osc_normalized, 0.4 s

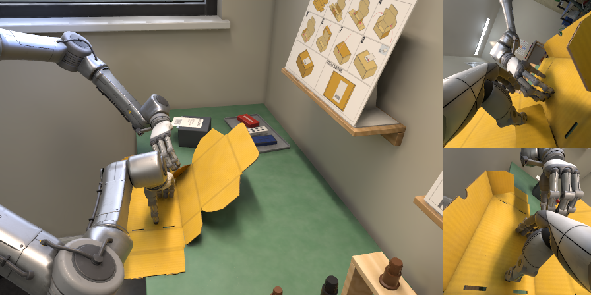R 540 19 817, 1 1 -100, 38 92 2, 90, tips 10 -2 134, 25 104 136, 7 105 135, -11 105 131. L 599 105 885, 31 -62 -72, 36 78 -51, 54, tips 13 -16 133, 25 -87 135, 7 -87 135, -11 -88 131. Base. Camera 445 -803 1495, 28 82 -51, 95 -30 3

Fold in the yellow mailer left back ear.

[0.000, 0.000, 0.000, 0.000, 0.000, 0.000, -0.46, 0.000, 0.000, 0.000, 0.000, 0.000, 0.000, 0.000, 0.000, 0.000, 0.000, 0.000, 0.000, -0.121, 0.057, 0.134, 0.003, 0.014, 0.007, -0.07, -0.002, 0.006, 0.006, 0.000, 0.000, 0.000, 0.000, 0.000, 0.000, 0.000, 0.000, 0.000, 0.000, 0.000, 0.000]
